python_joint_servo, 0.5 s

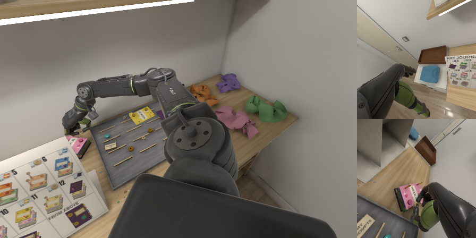R joints 68 61 -79 69 105 -46 -51, 572 -405 88, 10 -11 -99, 70 71 -1, 4, tips 18 33 106, 18 61 108, 7 43 67, -10 42 60, -22 41 54. L joints 126 43 -82 87 89 -98 44, 498 221 524, 0 0 -100, -100 0 0, 96, tips 15 12 123, 21 -106 124, 4 -106 125, -13 -107 122, -28 -104 102. Torso joints 449. Base. Head -75 45. Camera 44 -80 620, 18 -69 -70, -97 -26 0
right.servo_j([1.186, 1.061, -1.376, 1.203, 1.831, -0.806, -0.898])
right.gripper.move(0.004)
right.move_thumb(0.018, 0.033, 0.106)
right.move_index(0.018, 0.061, 0.108)
right.move_middle(0.007, 0.043, 0.067)
right.move_ring(-0.010, 0.042, 0.060)
right.move_little(-0.022, 0.041, 0.054)
left.servo_j([2.203, 0.757, -1.423, 1.518, 1.554, -1.710, 0.760])
left.gripper.move(0.096)
left.move_thumb(0.015, 0.012, 0.123)
left.move_index(0.021, -0.106, 0.124)
left.move_middle(0.004, -0.106, 0.125)
left.move_ring(-0.013, -0.107, 0.122)
left.move_little(-0.028, -0.104, 0.102)
torso.move(0.449)
base.move(0.000, 0.000, 0.000)
head.move(-1.309, 0.779)

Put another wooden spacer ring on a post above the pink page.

right.servo_j([1.244, 0.952, -1.462, 1.225, 1.761, -0.755, -0.727])
right.gripper.move(0.001)
right.move_thumb(0.017, 0.034, 0.105)
right.move_index(0.018, 0.058, 0.107)
right.move_little(-0.021, 0.041, 0.054)
left.servo_j([2.206, 0.756, -1.422, 1.517, 1.555, -1.712, 0.760])
torso.move(0.448)
